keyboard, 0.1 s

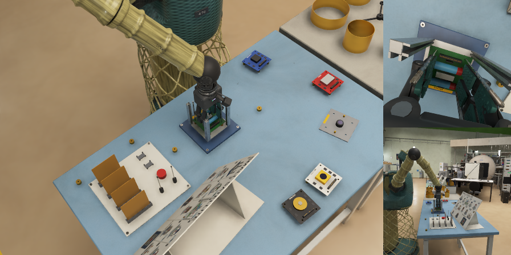R -28 1097 804, 0 100 0, -77 0 -64, 49. Base. Camera 2056, -7 82 57, 100 8 0

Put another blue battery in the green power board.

> f1 x10
